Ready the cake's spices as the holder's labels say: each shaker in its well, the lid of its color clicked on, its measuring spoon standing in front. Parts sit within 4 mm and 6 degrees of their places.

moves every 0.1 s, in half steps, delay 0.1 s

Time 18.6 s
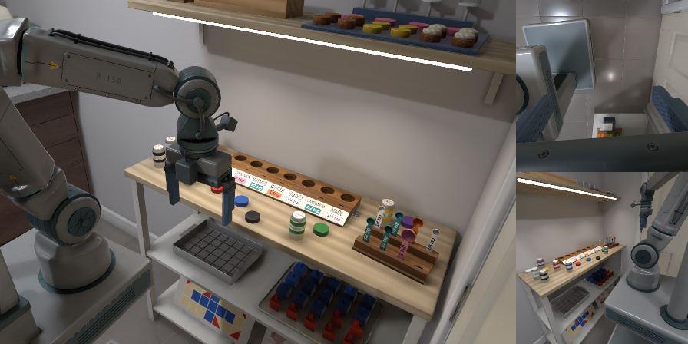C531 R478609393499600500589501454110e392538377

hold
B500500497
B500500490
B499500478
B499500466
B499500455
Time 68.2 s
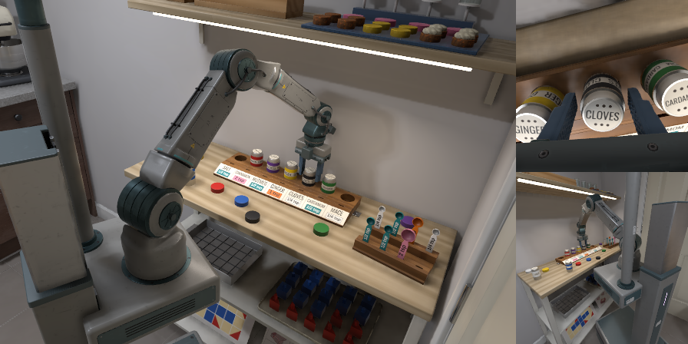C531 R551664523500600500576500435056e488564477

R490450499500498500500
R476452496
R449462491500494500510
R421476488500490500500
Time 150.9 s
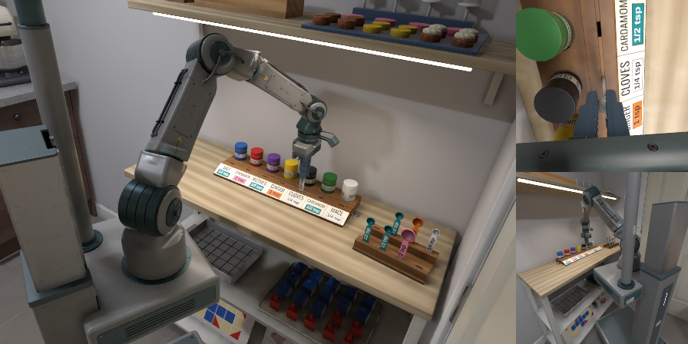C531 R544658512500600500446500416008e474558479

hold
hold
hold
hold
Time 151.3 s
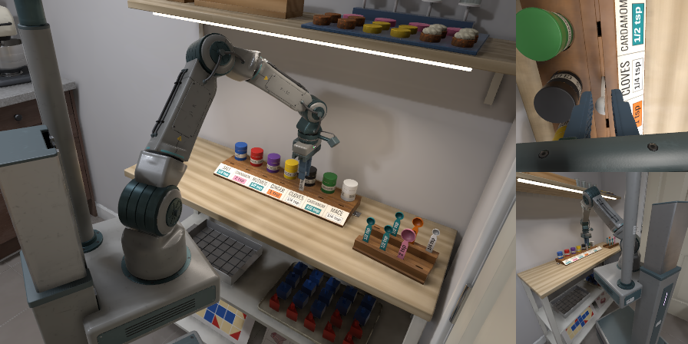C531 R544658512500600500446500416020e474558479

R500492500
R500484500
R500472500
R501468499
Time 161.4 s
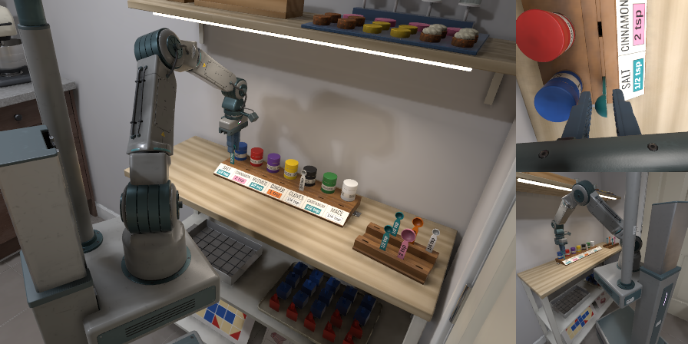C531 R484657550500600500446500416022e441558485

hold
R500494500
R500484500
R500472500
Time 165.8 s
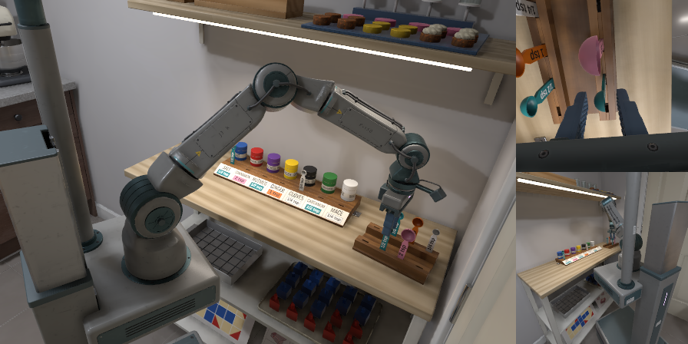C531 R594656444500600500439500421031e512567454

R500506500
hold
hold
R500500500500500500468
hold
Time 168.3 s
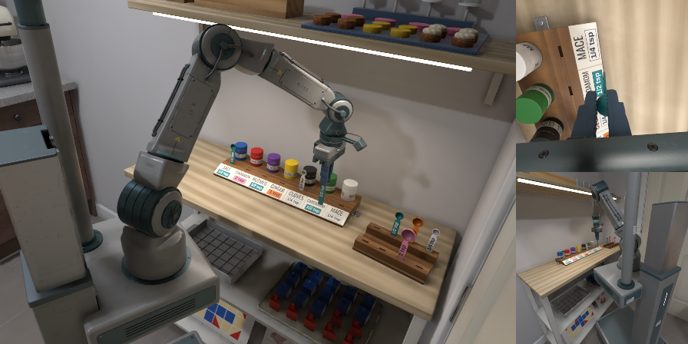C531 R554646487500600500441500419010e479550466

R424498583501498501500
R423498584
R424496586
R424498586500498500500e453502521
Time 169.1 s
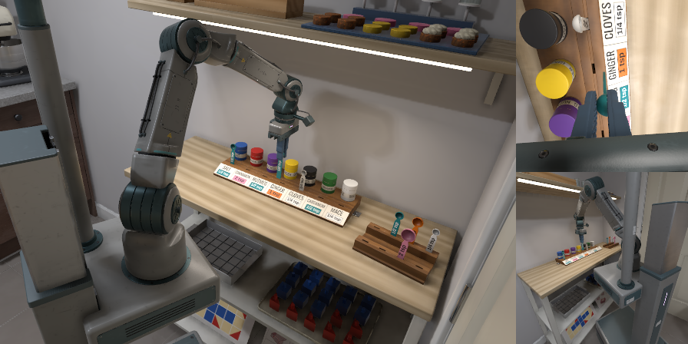C531 R523645521500600500444500417010e460549473

R449514556
R469518534
R487516515
R497514506
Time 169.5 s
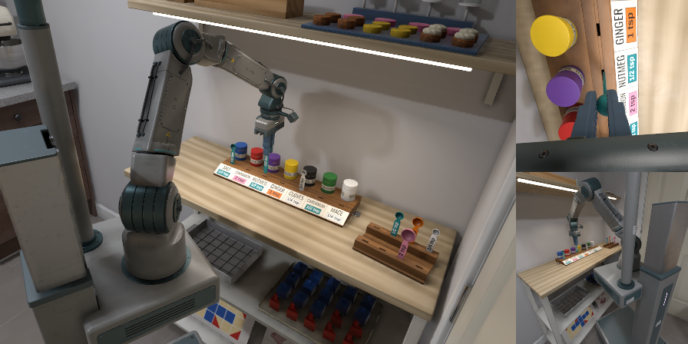C531 R514648531500600500444500417010e455551477

R499508501
hold
R500500500
hold
hold
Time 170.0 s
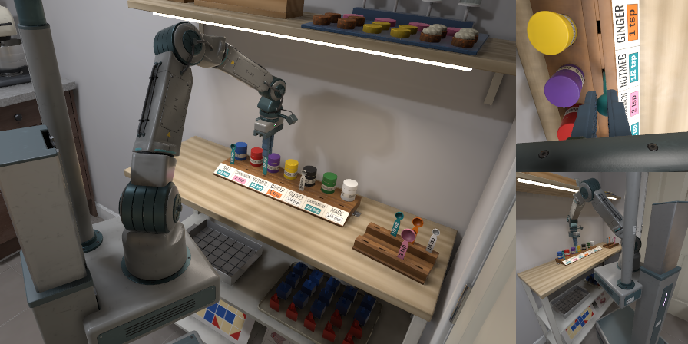C531 R514649531499600500444500417010e455552478

R501502499499498499500
R501506499
R503510500500496500500
R503512500
R501512499
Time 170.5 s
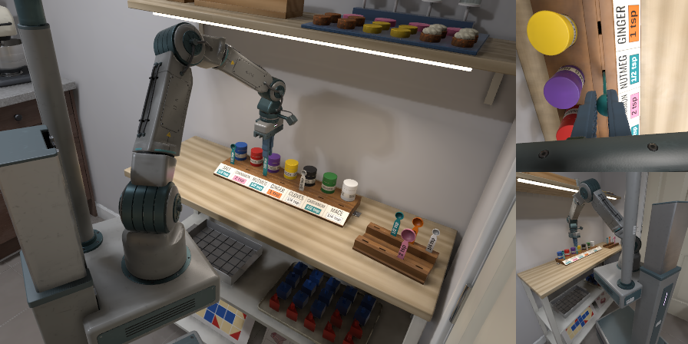C531 R514651531500600500446500416010e455553478

R499512499
R499512499
R500512500
R500512500
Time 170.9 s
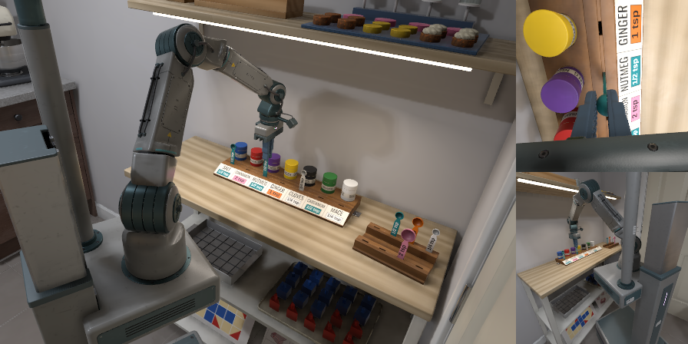C531 R514653531500600500446500416010e456553479

R500512500
R501512499
R501512499
R500512500
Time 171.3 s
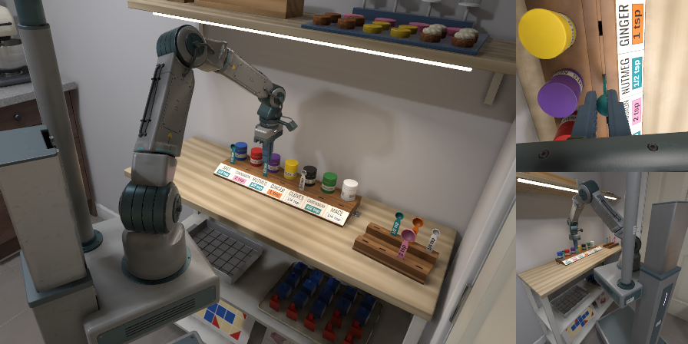C531 R514655531500600500446500416010e456554480

R500512500
hold
hold
R500500500
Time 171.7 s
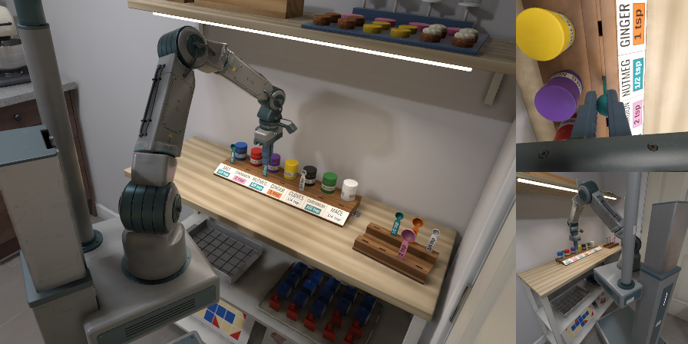C531 R514657531500600500446500416010e457555481

hold
hold
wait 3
R500500500500500500512
hold
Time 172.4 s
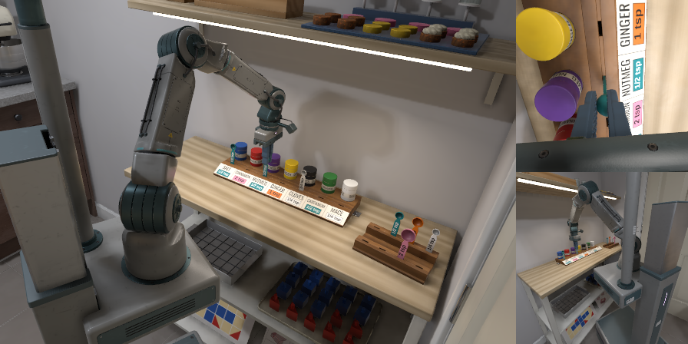C531 R514657531500600500446500416010e457555481

hold
hold
R501494499
R501484499
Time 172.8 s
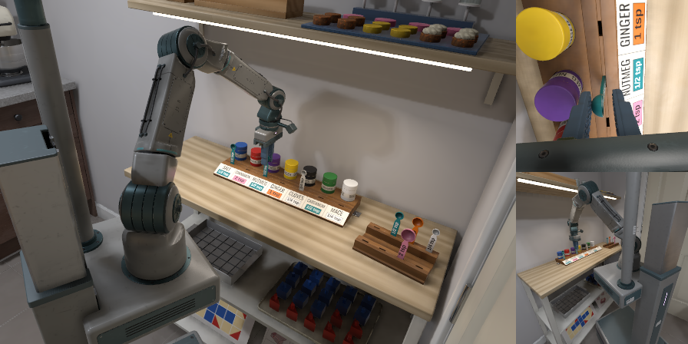C531 R514657531500600500446500416022e457555481

R500474500
R500464500
R509464492
R526468478
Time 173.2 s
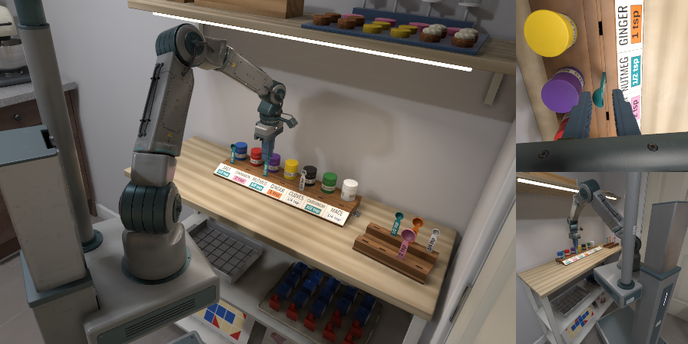C531 R514651531500600500446500416022e456553479

R550478459500502500509
R575486443
R588496430500504500500
R594500424
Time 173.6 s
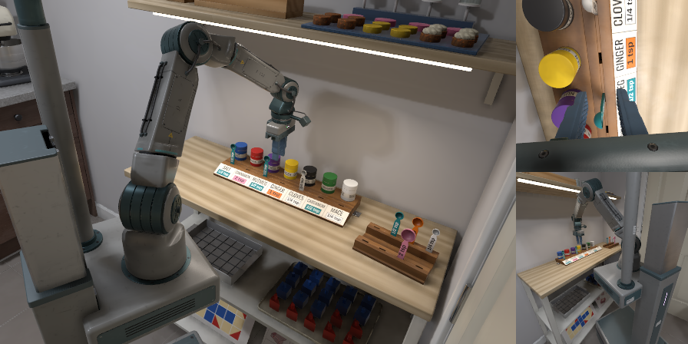C531 R525648522500600500445500416031e460551476

R594500424500504500500
R595500426
R597500424499502499500
R595500423499502499500e557518495
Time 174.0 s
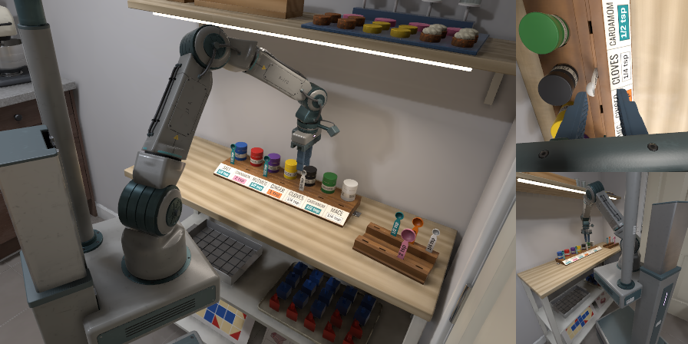C531 R544648507500600500444500417031e471552473

R595500423499504499500e559520495
R594502424500504500500e564524491
R595500426500504500500
R595500426
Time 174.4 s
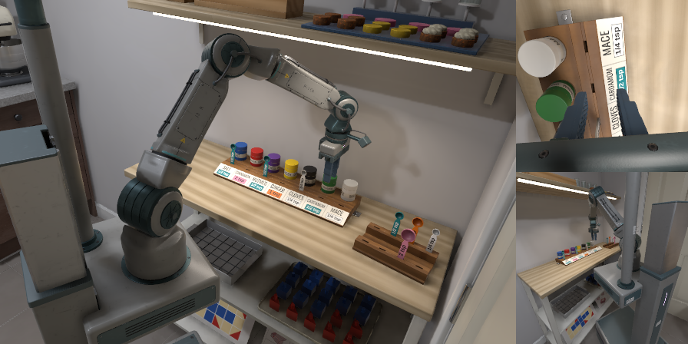C531 R564648492500600500442500419031e483556471

R594500424500502500500
R594502424500502500500
R595500423499504499500
R595500426
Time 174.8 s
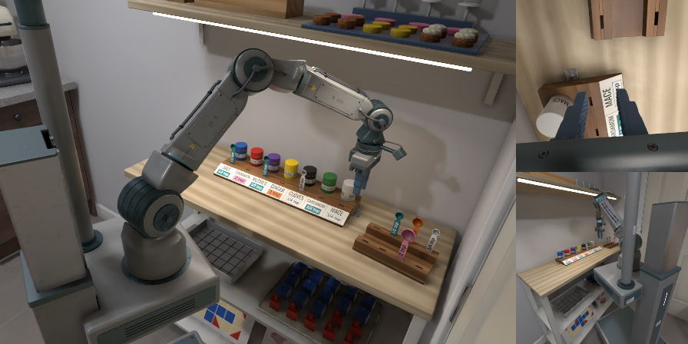C531 R583648477499600500440500420031e498562467

R591500430500504500500
R585502433
R568502444
R547500462
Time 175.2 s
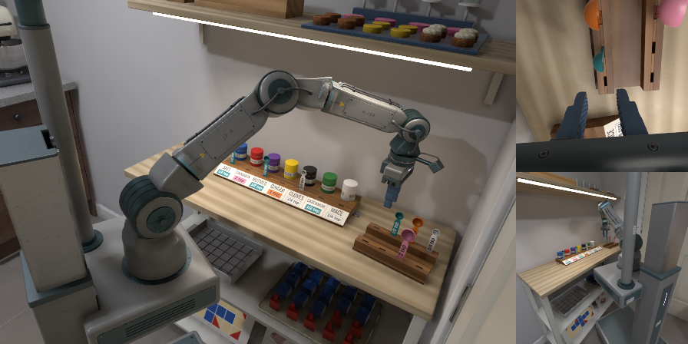C531 R601648463499600500438499421031e514572459

R526498480
hold
hold
R500500500
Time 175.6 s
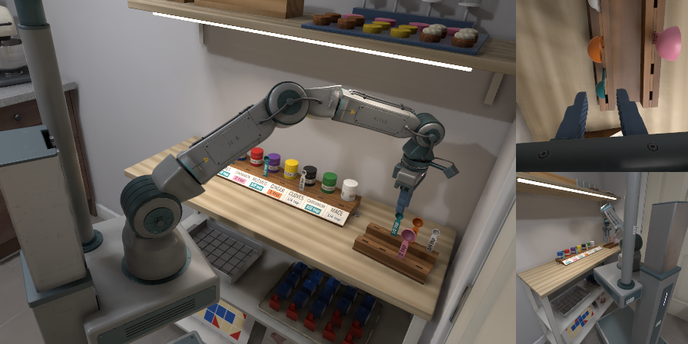C531 R606648459499600500438500421031e519577455

hold
R501504499
R501516499
R500532497
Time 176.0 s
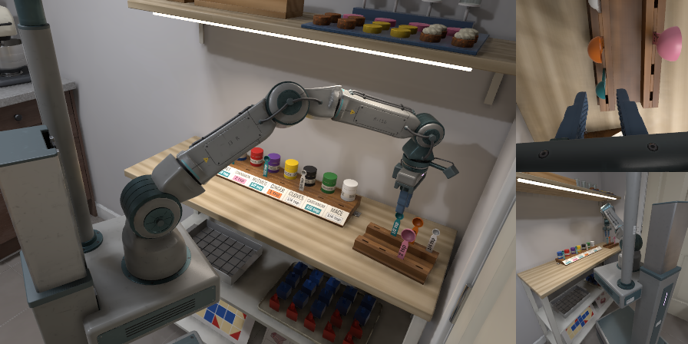C531 R606648459500600500438500421031e519577455

R500540497
R500538500e503514511
R500528500
R500518500
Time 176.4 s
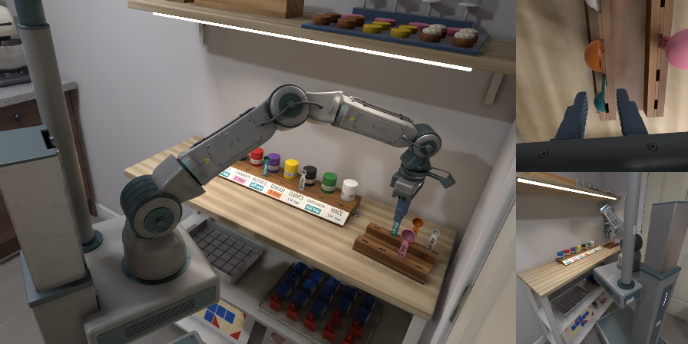C531 R606656459500600500438500421031e520579456

R500506500
hold
R500500500500500500469
hold
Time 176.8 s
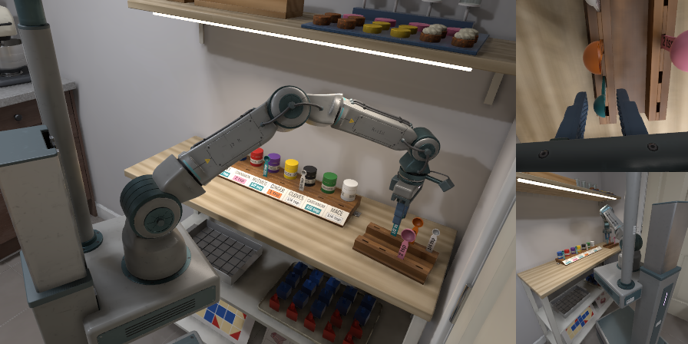C531 R606657459500600500438500421031e521580457

hold
hold
R500498500
R500488500
R500476500
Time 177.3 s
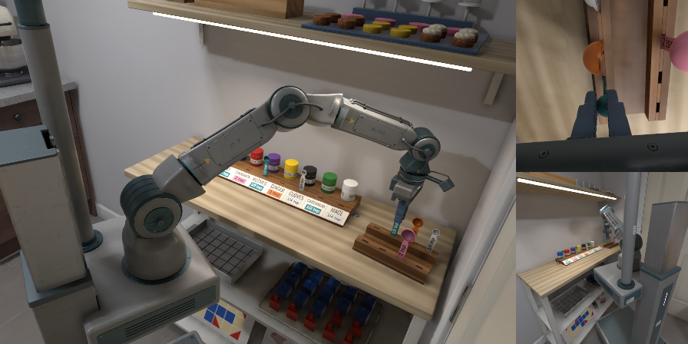C531 R606657459500600500438500421010e521580457

R500464500
R497458503
R487456513
R472458525
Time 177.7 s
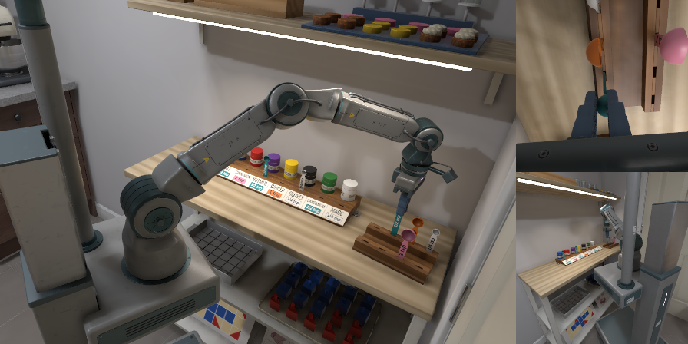C531 R606650459500600500438500421010e520578456

R449470548500498500500
R429486564500496500500
R417500579500494500500
R413506580
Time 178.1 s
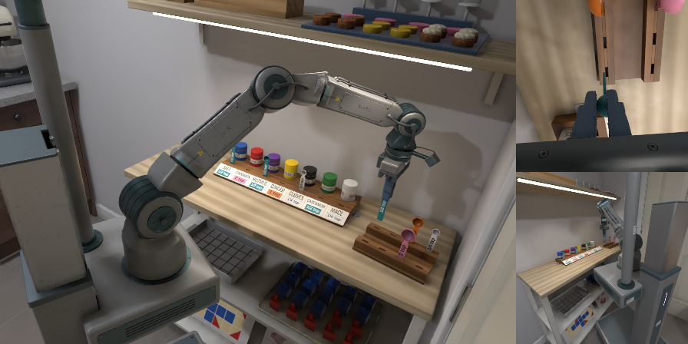C531 R595645469500600500440500420010e511570461

R413508580500496500500e430466540
R414508578500496500500e432472539
R416508580500496500500
R417508578500496500500
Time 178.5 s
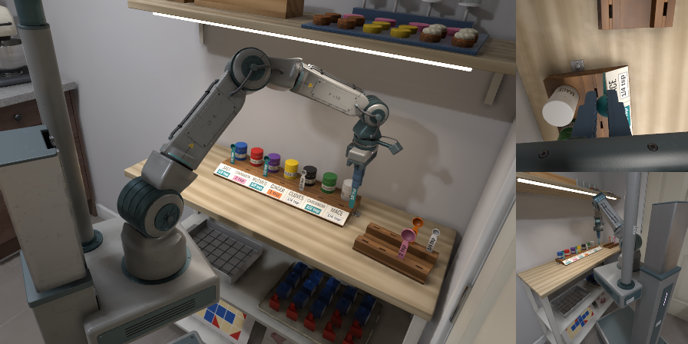C531 R577647486500600500442500418010e497562469

R420508573
R430508566501496501500
R449506548
R469504531
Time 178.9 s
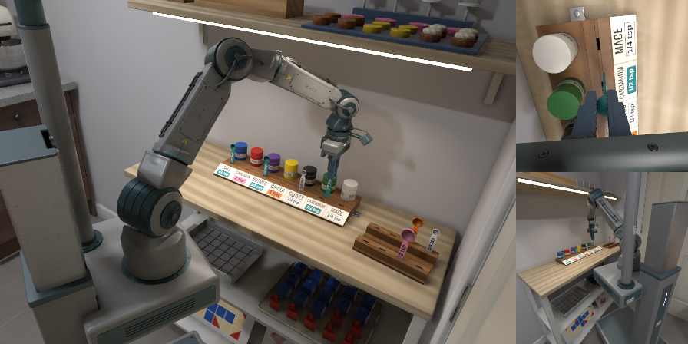C531 R562648500500600500444500417010e485558473

R486504514
R494506506
R500506500
hold
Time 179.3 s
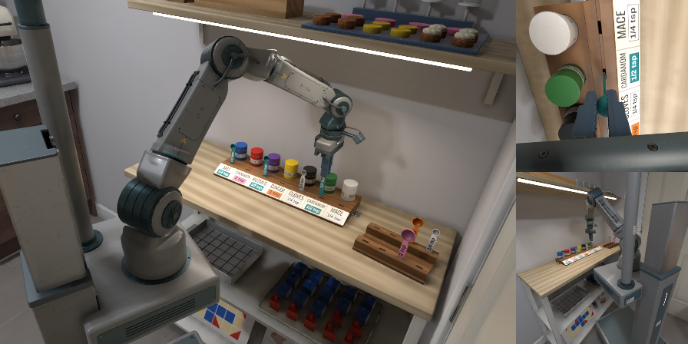C531 R559649502500600500444500417010e483558474

hold
R500500500
hold
R500502500
R500504500500498500500
R501508499500496500500
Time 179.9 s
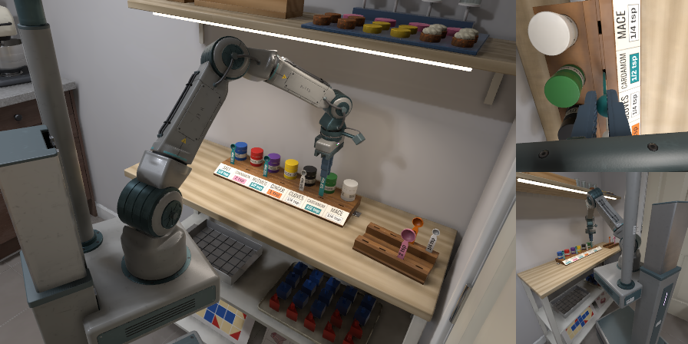C531 R559650502500600500445500417010e483558474

R501510499
R500512500
R500512500
R499512499
